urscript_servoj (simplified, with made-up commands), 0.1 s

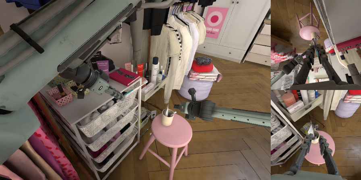R joints 80 19 -115 80 -148 29 -91, 705 43 634, 62 39 -68, 35 -91 -21, 25. L joints 118 -19 132 126 115 78 39, 511 292 774, 54 -34 -77, 53 85 -1, 10. Torso joints 279. Head 26 38. Camera 146 38 1152, 71 35 -62, 44 -90 0
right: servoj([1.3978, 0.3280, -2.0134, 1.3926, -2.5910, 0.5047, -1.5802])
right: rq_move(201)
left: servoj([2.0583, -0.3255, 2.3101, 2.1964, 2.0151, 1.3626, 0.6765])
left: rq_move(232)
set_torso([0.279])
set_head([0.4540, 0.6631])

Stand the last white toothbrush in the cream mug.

right: servoj([1.4794, 0.4470, -2.0196, 1.5667, -2.5369, 0.4509, -1.5524])
right: rq_move(182)
left: servoj([2.0450, -0.3075, 2.3620, 2.1808, 2.0474, 1.4421, 0.5846])
left: rq_move(241)
set_head([0.4540, 0.6615])
